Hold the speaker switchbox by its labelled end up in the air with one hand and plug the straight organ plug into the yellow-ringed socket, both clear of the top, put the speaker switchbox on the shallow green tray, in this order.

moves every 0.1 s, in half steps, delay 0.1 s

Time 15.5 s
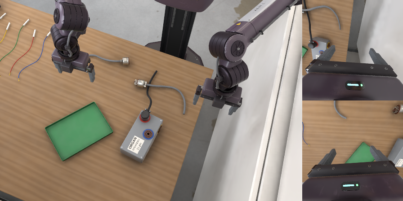C564 R445728388499600498596501473110e435650464 L562717353500600500595500470110e609638412

R481500527484476510500e476482550 L480508519500516500500
R478502531478470513500e468488567 L472512523500520500500
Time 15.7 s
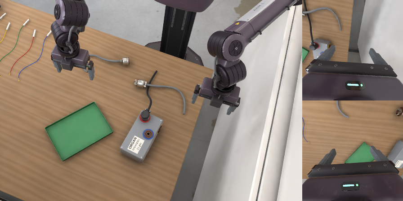C564 R443728390496600493598502480110e433648470 L560718355500600500594500466110e609638412

R477502534476466513500e462502576 L465516528500524500460
R477502534474464514500 L458518532500530500467
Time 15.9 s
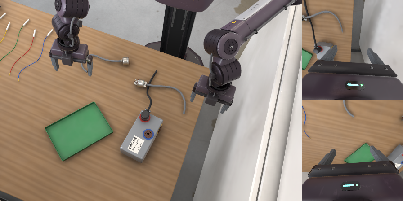C564 R440728393492598484599506492110e428648479 L557720357500600500591500458082e608638412

R478502531473464516500 L455520535500534500500
R480500529473466516500 L453522537500536500500
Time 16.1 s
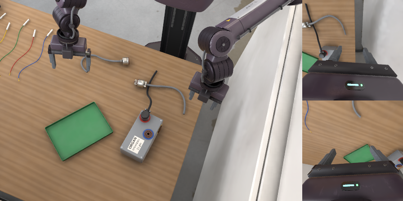C564 R438728397490596473599512505110e424651489 L551722361501600500585500447056e606638412

R483498526473468516500 L453524537500536500500
R485498526473470518500 L453524537500536500500
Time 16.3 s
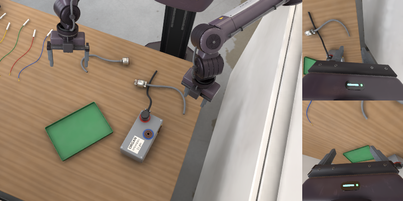C564 R435728400488592462597519516110e420656498 L546724365501600500577500436056e603638411

R487498523471470519500 L453522537500536500500e467498497
R491498523471470519500 L453522539500536500500e465498500
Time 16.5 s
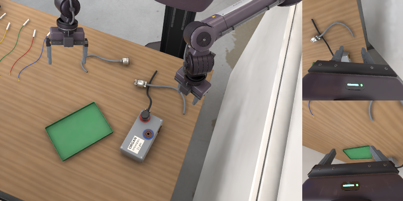C564 R434728402487586451593528525110e417665508 L541727369501600500567499426056e600638411

R494498520471472519500 L453522539500534502500e467502497
R498498517472474521500 L453522539500534502500
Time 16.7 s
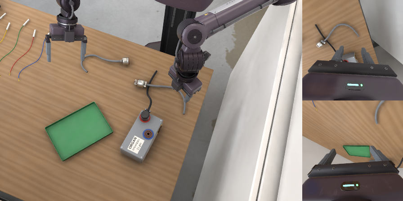C564 R433728405487579441587538532110e416677518 L535730373501600500556499417056e597638411

R499498515472474521500 L455522539500536500500
R501498512472476523500e534618570 L455524539500536500500
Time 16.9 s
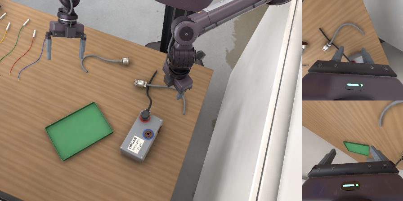C564 R432728406487572431580548535110e418691526 L530732377501600500545500411056e593638411

R504498509472476523500e546604568 L453522539500536502500
R508498508471476525500e557588563 L455522539500536502500
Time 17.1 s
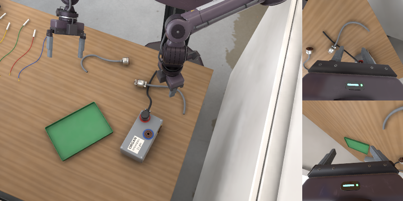C564 R432728407488563423572558537110e424703533 L525735381501600500532500405056e589639411

R513496503471478527500e558576559 L453522539500536502500
R518496498472480529500e556560547 L454522541500534500500
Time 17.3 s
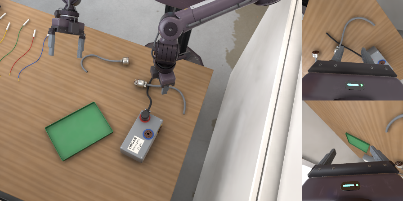C564 R433728408490553416563569536110e430712540 L519737386501600500518500402056e585639411

R523496493470482531500e551544538 L455522539498534500500
R529498485471482537500e539532526 L461526535498532502500
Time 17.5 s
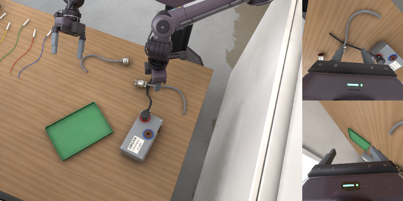C564 R435728407491543410552579532110e436717544 L514740390501600500505500400056e580640412

R538498477474484541500 L466528532500528502500
R550498466477486544500 L471528525500524502500
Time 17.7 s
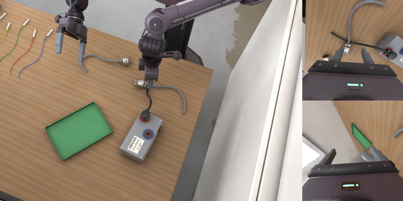C564 R438728405492532406538588527110e439719545 L510743394500600499493500400056e576641412

R556500459481488545500 L478526519500518500500
R556500457487492544500 L485524516500512500500
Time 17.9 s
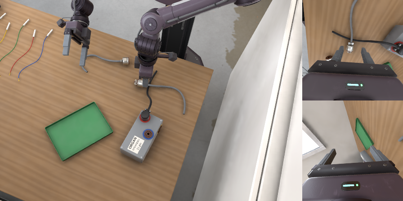C564 R444728401492523403522595521110e438721542 L506746396500600500485500401056e573643412

R550500460490496539500 L490520512498508502500
R539500471494496528500 L497514507498504502500
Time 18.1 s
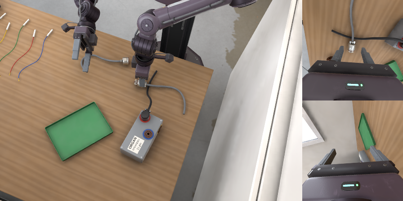C564 R449728396491518402506598518110e436724537 L505749398500600500481500402056e572644412

R529500481498498517500 L503510503500502500500
R515500493500500508500 L502504502
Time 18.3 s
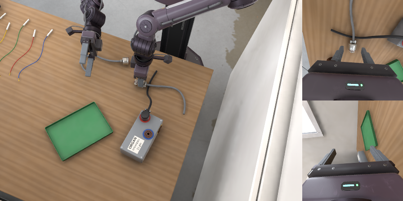C564 R453728392490516402497599516110e436727533 L504750398500600499479499402056e571645412

R506498499
hold
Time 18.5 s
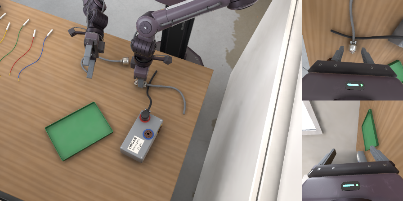C564 R454728392490516402495599516110e437727533 L504751398500600499479499402056e571645412

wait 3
R503498503 L504498501
L505498503
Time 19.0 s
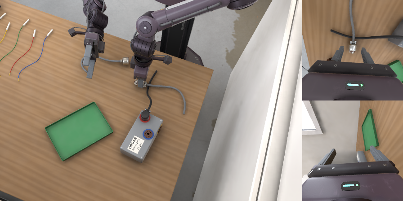C564 R454728392490516402495599516110e437727533 L504751398500600499479499402056e571645412

L505498503
hold
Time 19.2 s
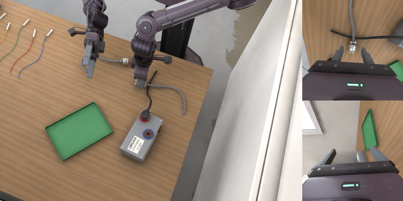C564 R454728392490516402495599516110e437727533 L505751398500600499479499402056e572645412

R504498501
hold
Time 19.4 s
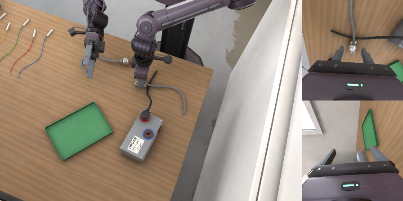C564 R454728392490516402495599516110e437727533 L505751398500600499479499402056e572645412

L502500502501500504500
L502502502502500508500
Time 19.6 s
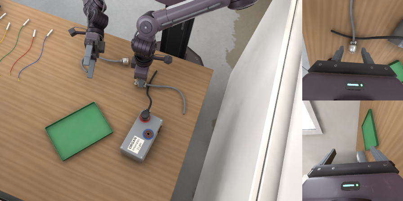C564 R454728392490516402495599516110e437727533 L505751398499600500479499402056e572645411

L502506502504500516500
L500510500504500526500e554512476
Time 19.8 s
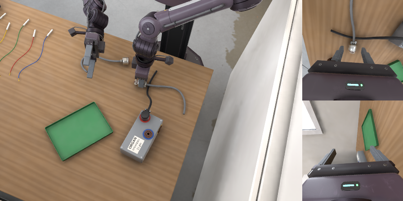C564 R454728392490516402495599516110e437727533 L505751399496600500479500402056e574645411

R502498502 L502514500505502532500e568518473
L502514502507502533500e572526472
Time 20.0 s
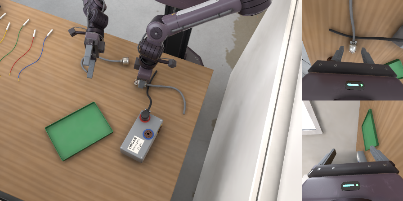C564 R454728392490516402495599516110e437727533 L505753398482598503479499402056e583647406

L500512502507500533500
L500512502505500532500
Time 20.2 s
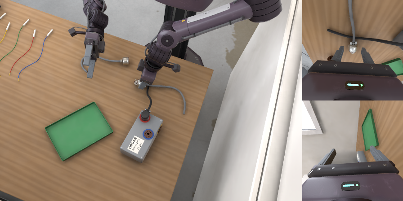C564 R454728392490516402495599516110e437727533 L504755398470595506479500402056e591651403

L498516502504502526500
L497524503504502518500
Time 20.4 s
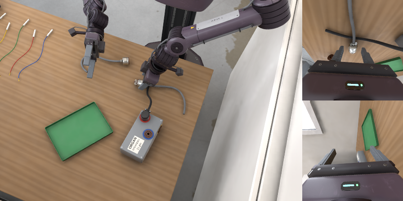C564 R454728392490516402495599516110e437727533 L504757398461592508478499402056e597654402

L497526503502500510500
L496520501
